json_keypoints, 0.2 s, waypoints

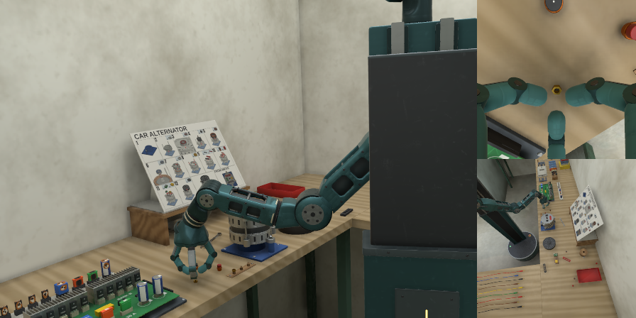R 54 565 20, 0 -1 -100, -21 -98 1, 22, tips 0 -19 137, 16 10 136, -17 10 136. Base. Camera -1073 107 552, 95 26 -18, 26 -96 -6
{"arm": {"points": [53.9, 566.2, 140.2, 58.1, 585.8, 20.0, 49.4, 544.9, 20.3], "thumb": [0.0, -19.5, 136.6], "index": [16.5, 9.5, 136.2], "middle": [-16.5, 9.5, 136.2]}, "base": [0.0, 0.0, 0.000]}

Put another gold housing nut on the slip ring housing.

{"arm": {"points": [54.1, 565.1, 130.3, 57.8, 585.1, 10.2, 49.5, 544.1, 10.4], "thumb": [0.0, -19.4, 136.6], "index": [16.1, 9.9, 136.5], "middle": [-16.1, 9.9, 136.6]}}
